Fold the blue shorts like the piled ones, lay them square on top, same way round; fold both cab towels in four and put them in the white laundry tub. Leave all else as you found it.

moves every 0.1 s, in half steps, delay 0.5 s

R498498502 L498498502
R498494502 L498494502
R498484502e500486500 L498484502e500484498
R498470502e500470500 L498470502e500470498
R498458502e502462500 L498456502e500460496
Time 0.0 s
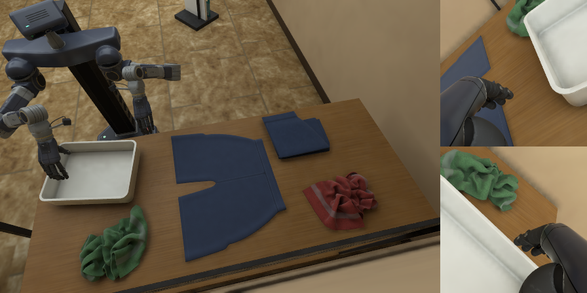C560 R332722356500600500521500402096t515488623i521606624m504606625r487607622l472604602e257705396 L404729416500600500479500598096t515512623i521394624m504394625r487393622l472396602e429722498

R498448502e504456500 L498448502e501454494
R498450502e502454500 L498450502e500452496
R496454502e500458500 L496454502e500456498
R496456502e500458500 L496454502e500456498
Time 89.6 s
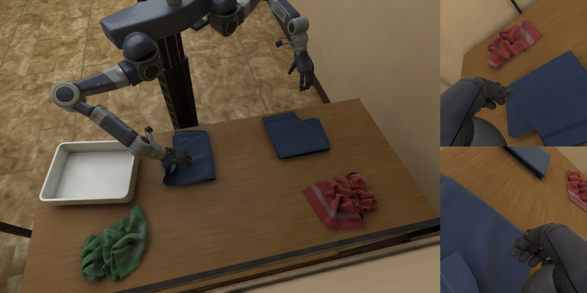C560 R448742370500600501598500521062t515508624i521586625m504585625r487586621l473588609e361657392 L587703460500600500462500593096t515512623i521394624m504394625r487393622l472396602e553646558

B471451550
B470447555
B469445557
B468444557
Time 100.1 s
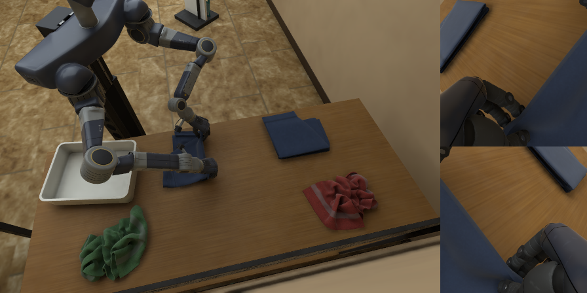C560 R481757364494600497586507550003t518535624i522554627m503553627r487549623l473549609e404659326 L471756414492600501402492517002t521462623i530444626m505445626r488451622l472450609e478680487

R483444493500500498500 L482446498498500496500e503478488
R484444495502500496500t501539481 L482446500i490521491e503476488
R484442497502502496500m496486492 L482446500500500496500r500501500
R482442496502502496500 L482446500i493525490
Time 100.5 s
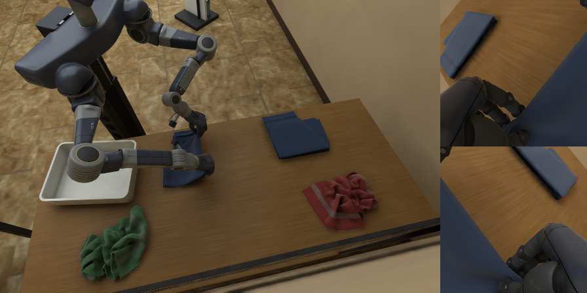C560 R478746364495600497586505550003t518535625i522554627m503552627r487549623l473549609e399651324 L468746413495600501402495517002t521462623i530443626m503446626r487452622l472451609e479676485

R484450495 L484452501498500498500t499471485i503527489
R490472497i497475488m502485492 L490472501m503510495
R498490500t501540480
R500498502500500500500 L500500502500500500500m503509496
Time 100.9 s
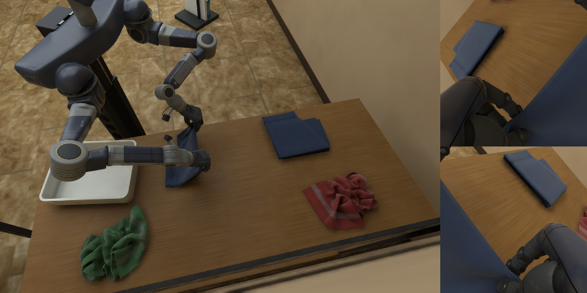C560 R474733363499600499586502550003t520534625i522553626m509552627r487548622l473549609e390645323 L464732413498600500401498517000t520459622i520440627m501448625r487453622l472451609e480670483

Lt495471484i497528488
hold
hold
Lm501510494
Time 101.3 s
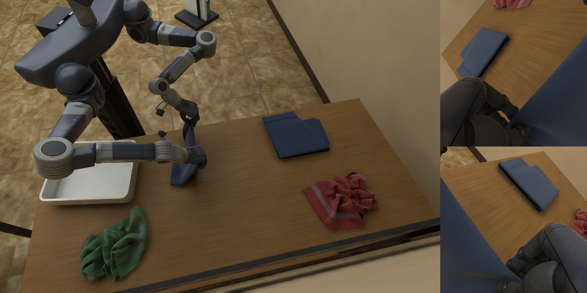C560 R471725362500600500587500550003t519534625i521553626m503551627r487548622l473549609e384641323 L461725412500600500401500517000t525457622i522440627m502451624r487453622l472451609e480667480

hold
R500498502
hold
hold
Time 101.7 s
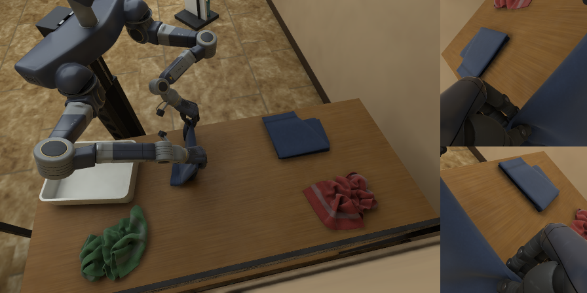C560 R471725362500600500587500550003t519535625i522553627m503551627r487548622l473549609e384641322 L462725412500600500401500517000t526457622i523440627m504451625r487453622l472451609e480667480

hold
R500492504 L498494504
R500472504502500498500e488508497 L500472504500500498500
R502448502502500496500e474516494 L502450504499500494500
R500438502502500494500e474506496 L502438502499500494500e504454494
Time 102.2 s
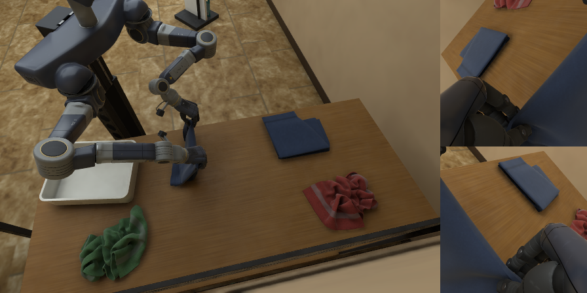C560 R471725362500600500587500550003t519535625i522553627m503551627r487548622l473549609e384641322 L462725412500600500401500517000t526457622i523440627m504451625r487453622l472451609e480667480

R500438502502500494500e488498501 L500438502499500494500e502430496
R502438502502500494500e482506498 L502438504499500494500e498416498
R502438502504500494500e484510499 L504440504499500494500e494410501
R502438502504500496500 L502440504499500494500e490420503
R502438502502500496500 L502438504501500494500e491440507
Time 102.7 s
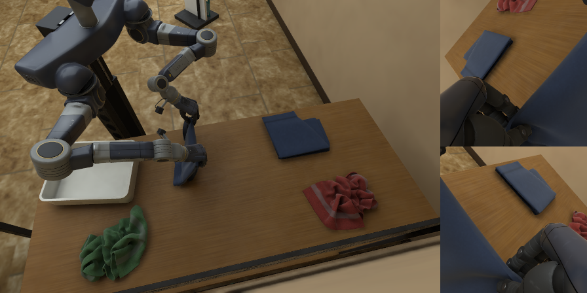C560 R472721362501600501587499550003t519535625i522553627m503551627r487548622l473549609e380642322 L462721412501600500401501517000t526457622i523440627m504451625r487453622l472451609e480664480

R502440504502500494500e492510497 L502438504501500494500e493462507
R502438504502500494500e494518496 L502438504499500494500e493470509
R502440502504500494500e496502500 L502440504499500494500e493470509
R502444502e500502500 L502444504498500496500e493472509
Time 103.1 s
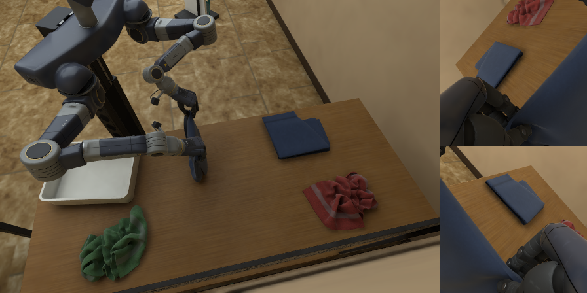C560 R473706362506600503586493550003t519535625i522554627m503551627r487548622l473549609e375642322 L463706412507600499402507517000t526457622i523440627m504451625r487453622l472451609e480647479

R500464502500500498500 L500466504498500498500
L500488504
hold
hold
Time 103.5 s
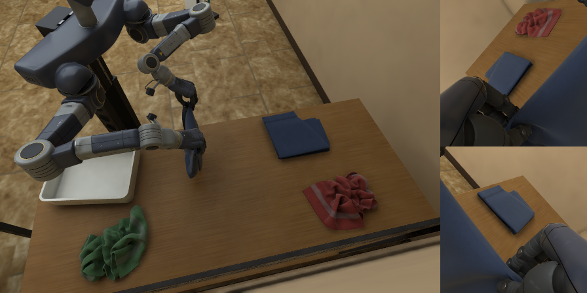C560 R473692362510599505586489550003t519535625i522554627m503552627r487548622l473549609e373643322 L464692413511599498402511517000t526457622i523440627m504451625r487453622l472451609e478636480

hold
hold
R498496504 L498500506
R499496506
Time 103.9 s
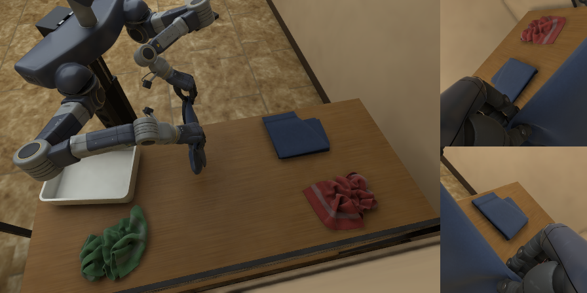C560 R474684362512599506586486550003t519535625i522554627m503552627r487548622l473549609e372642322 L464684413513599498402513517000t526457622i523440627m504451625r487453622l472451609e477632481

hold
hold
L498498504
hold
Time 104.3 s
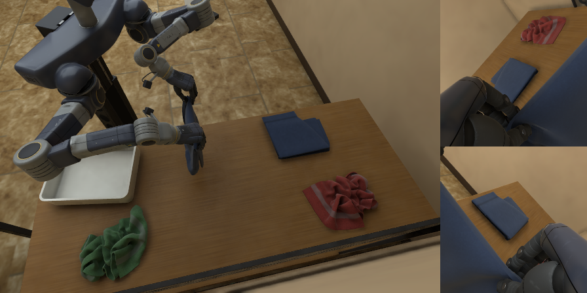C560 R474685362512599506586486550003t519535625i522554627m503552627r487548622l473549609e372642322 L464684413513599498402513517000t526457622i523440627m504451625r487453622l472451609e477632481

hold
hold
hold
hold
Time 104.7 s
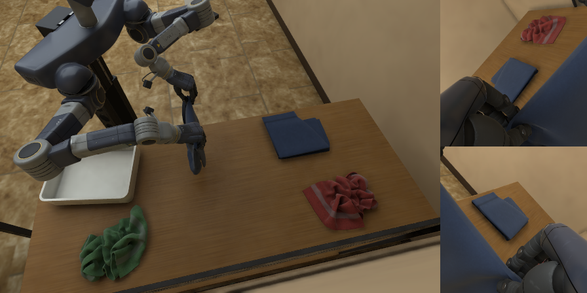C560 R474684362512599506586486550003t519535625i522554627m503552627r487548622l473549609e373642322 L464685413513599498402513517000t526457622i523440627m504451625r487453622l472451609e477632482

hold
hold
hold
hold
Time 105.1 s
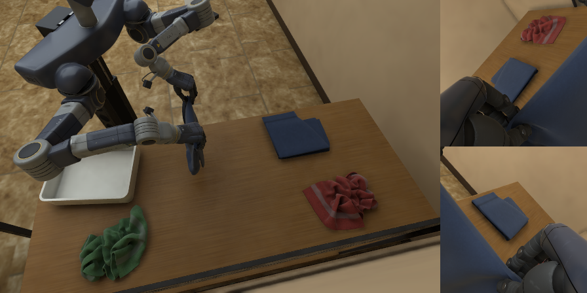C560 R474684362512599506586486550003t519535625i522554627m503552627r487548622l473549609e373642322 L464685413513599498402513517000t526457622i523440627m504451625r487453622l472451609e477632482

hold
hold
hold
hold
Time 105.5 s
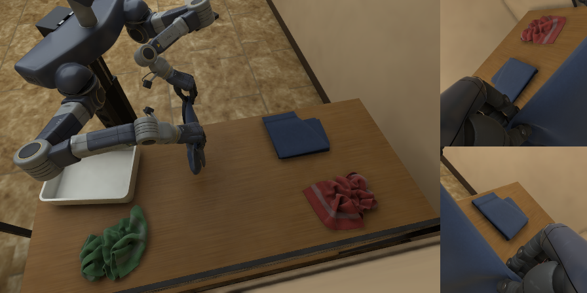C560 R474684362512599506586486550003t519535625i522554627m503552627r487548622l473549609e373642322 L464685413513599498402513517000t526457622i523440627m504451625r487453622l472451609e477632482

hold
hold
hold
hold
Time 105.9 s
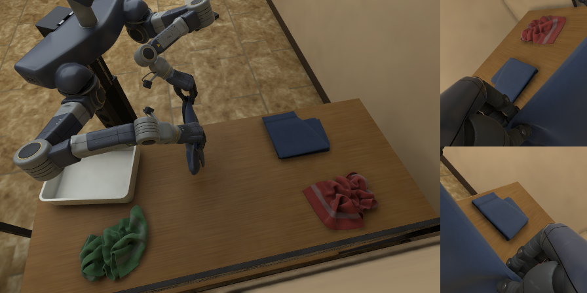C560 R474684362512599506586486550003t519535625i522554627m503552627r487548622l473549609e373642322 L464685413513599498402513517000t526457622i523440627m504451625r487453622l472451609e477632482

hold
hold
hold
hold
hold
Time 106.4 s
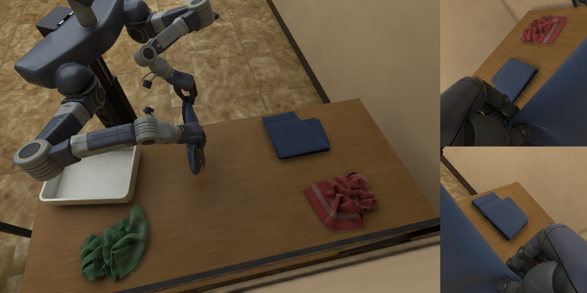C560 R474684362512599506586486550003t519535625i522554627m503552627r487548622l473549609e373642322 L464685413513599498402513517000t526457622i523440627m504451625r487453622l472451609e477632482

hold
Re504518496
Re507540493
Re509546493
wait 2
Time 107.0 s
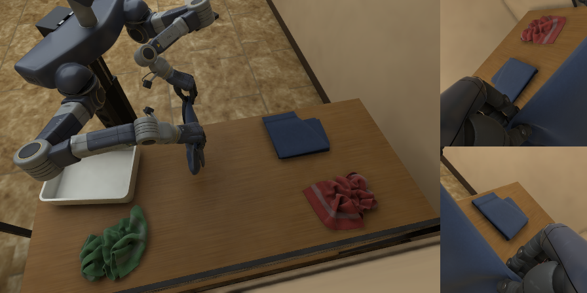C560 R474684362512599506586486550003t519535625i522554627m503552627r487548622l473549609e373642322 L464685413513599498402513517000t526457622i523440627m504451625r487453622l472451609e477632482

hold
hold
B501503498
B502508495
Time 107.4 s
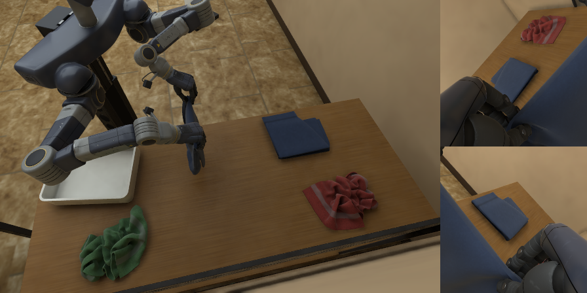C560 R474684362512599507586486550003t519535625i522554627m503552627r487548622l473549609e374649321 L464685413513599498402513517000t526457622i523440627m504451625r487453622l472451609e477632482

B502513492
B503517489
B505522485
B506527482
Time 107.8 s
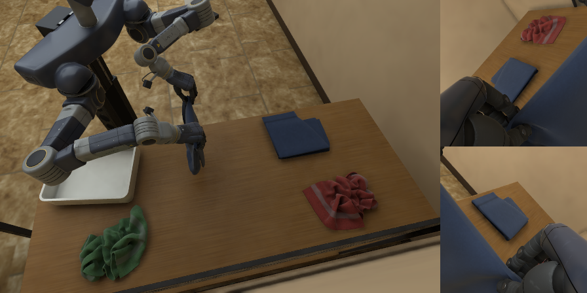C560 R474684362512599506586486549003t519535625i522554627m503552627r487548622l473549609e374649321 L464685413513599498402513517000t526457622i523440627m504451625r487453622l472451609e477632482

B507531480
B508535477
B509539474
B510543471
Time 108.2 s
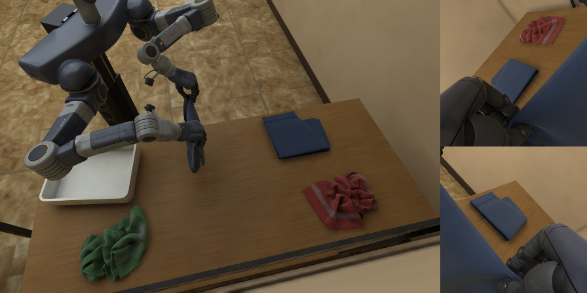C560 R475684365512599506587486547003t519535625i522554627m503552627r487548622l473549609e374649325 L466685416513599497403513520000t526457622i523440627m504451625r487453622l472451609e480632484

B511547469
B512551466
B513554464
B514557462
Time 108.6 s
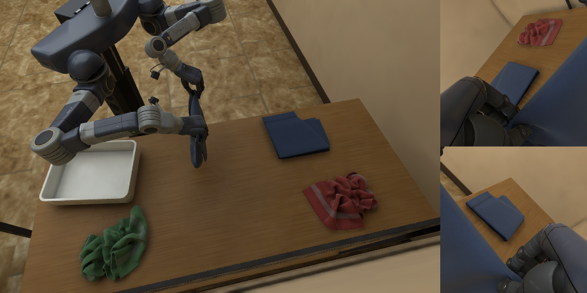C560 R476684370513599505590486542003t519535625i522554627m503552627r487548622l473549609e373649337 L471685421513599497404513526000t526457622i523440627m504451625r487453622l472451609e490632489

B514560461
B515562459
B516564457
B516566456
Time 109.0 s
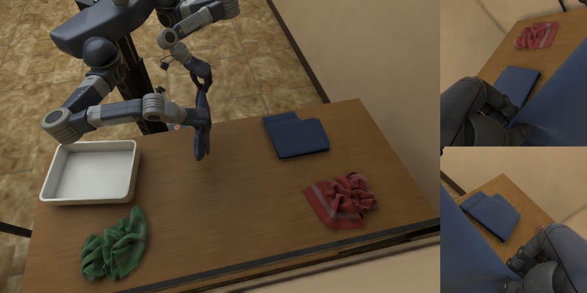C560 R479684379513599504593486533003t519535625i522554627m503552627r487548622l473549609e373649356 L479685430513599495407513535000t527457622i523440627m504451625r487453622l472451609e504632496

R500498502 B516568455
B517569454
B518569454
B518570454
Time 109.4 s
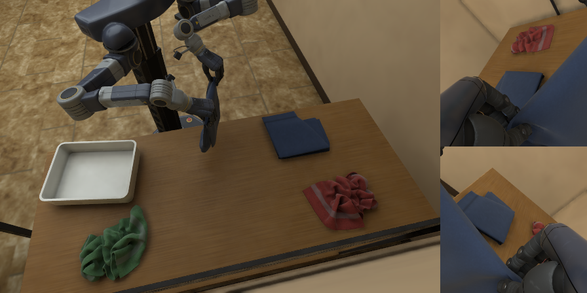C560 R485684390514599502597486520003t519535625i522554627m503552627r487548622l473549609e376649380 L492685442512599493413513547000t527457622i523440627m504452625r487453622l472451609e523632502

B517570453
B517570453
B517569454
B517569454
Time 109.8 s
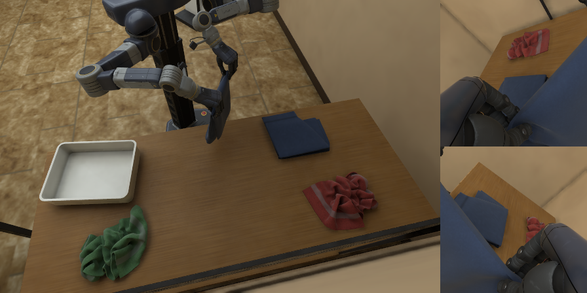C560 R493684401514599500599486506003t519535625i522554627m503552627r487548622l473549609e383649406 L507684451511599492421513559000t527457622i523440627m504452624r487453622l472451609e546632506

B517568455
B516566456
B516564457
B515562459
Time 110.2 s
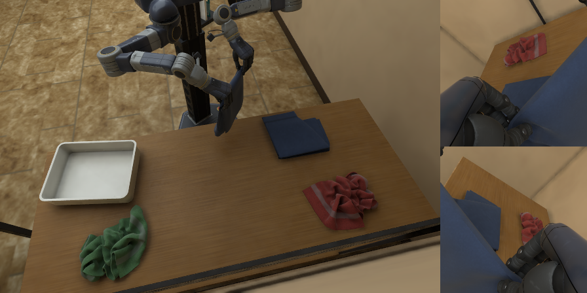C560 R502684411514599498599486491003t518535625i522554627m503552627r487548622l473549609e395649432 L523685458509599490430513570000t527457622i523440627m504453624r487453622l472451609e570632507

B514560460
B514557462
B513555464
B512551466
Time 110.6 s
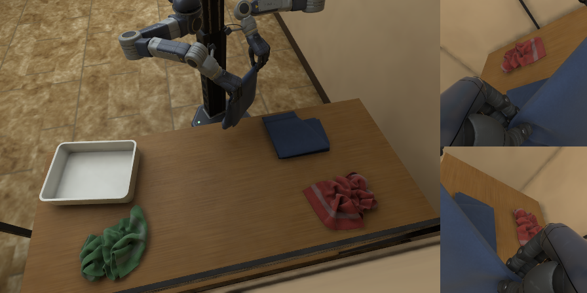C560 R513684419513599496596486477003t518535625i522554627m503552627r487548622l473549609e409649455 L540685463508599489441513579000t528456622i523440627m504453624r487453622l472451609e593632505

B511547468
B510544471
B509540474
B508536476
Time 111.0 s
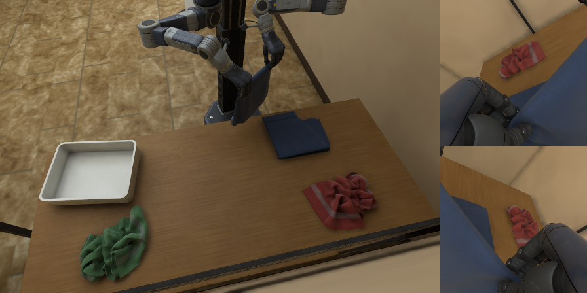C560 R522684425513599495593486466003t518535625i522554627m503552627r487548622l473549609e424649474 L555684465506599488451513586000t528456622i523440627m504453624r487453622l472451609e613632500

B507532479
B506527482
B505522485
R498498502500500498500 B504518488
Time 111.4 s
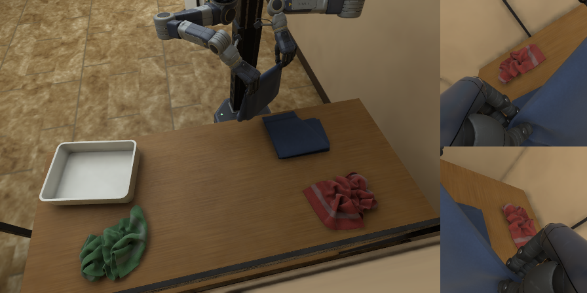C560 R531684429512599494589486457003t518535625i522553627m503552627r487548622l473549609e438649487 L567685466505599488459513590000t528456622i523440627m504453624r487453622l472451609e629632494

B503513492
B502508495
hold
hold
